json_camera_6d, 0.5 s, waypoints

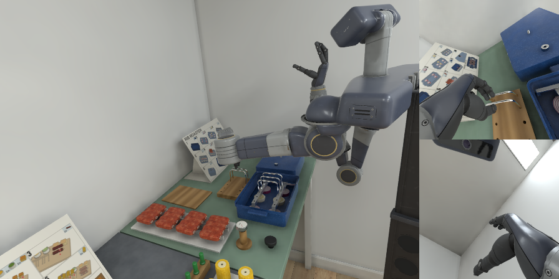R 405 -351 1036, -63 -76 16, 57 -60 -57, 96, tips 15 -12 123, 21 106 124, 4 106 125, -13 107 122, -28 104 102. L 142 135 1307, 13 93 33, -20 35 -91, 15, tips 15 -32 125, 24 -61 125, 6 -62 125, -10 -40 66, -21 -39 59. Base. Camera 694, -13 -94 -33
{"right": {"position": [0.405, -0.351, 1.036], "rotation": [-0.526, 0.268, -0.807, 0.567, -0.596, -0.568], "gripper": 0.096, "thumb": [0.015, -0.012, 0.123], "index": [0.021, 0.106, 0.124], "middle": [0.004, 0.106, 0.125], "ring": [-0.013, 0.107, 0.122], "little": [-0.028, 0.104, 0.102]}, "left": {"position": [0.142, 0.135, 1.307], "rotation": [0.969, -0.056, -0.239, -0.205, 0.351, -0.914], "gripper": 0.015, "thumb": [0.015, -0.032, 0.125], "index": [0.024, -0.061, 0.125], "middle": [0.006, -0.062, 0.125], "ring": [-0.010, -0.040, 0.066], "little": [-0.021, -0.039, 0.059]}, "base": [0.000, 0.000, 0.000]}

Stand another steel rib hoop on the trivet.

{"right": {"position": [0.405, -0.351, 1.036], "rotation": [-0.526, 0.268, -0.807, 0.567, -0.597, -0.568], "gripper": 0.096, "thumb": [0.015, -0.012, 0.123], "index": [0.021, 0.106, 0.124], "middle": [0.004, 0.106, 0.125], "ring": [-0.013, 0.107, 0.122], "little": [-0.028, 0.104, 0.102]}, "left": {"position": [0.150, 0.164, 1.314], "rotation": [0.969, -0.056, -0.239, -0.205, 0.350, -0.914], "gripper": 0.014, "thumb": [0.015, -0.032, 0.124], "index": [0.024, -0.062, 0.125], "middle": [0.006, -0.061, 0.125], "ring": [-0.010, -0.040, 0.066], "little": [-0.021, -0.039, 0.059]}, "base": [0.000, 0.000, 0.000]}
